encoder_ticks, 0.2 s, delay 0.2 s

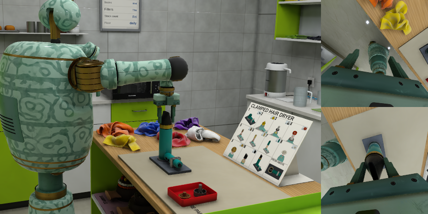R joints 99 30 -105 89 -113 94 -39, 500 -152 211, 0 -1 -100, 93 -36 0, 51. L joints 106 63 -97 123 133 -111 111, 376 270 287, -1 0 -100, 26 -96 0, 86. Torso joints 425. Base. Camera -750 -1437 647, 67 71 -21, 73 -68 3
3178,2391,854,3066,760,3117,1606,51,3255,2761,948,3448,3566,789,3314,86,425,0,0,2048

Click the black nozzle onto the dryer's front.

3178,2388,854,3061,762,3118,1603,65,3253,2760,948,3447,3565,790,3314,86,425,0,0,2048
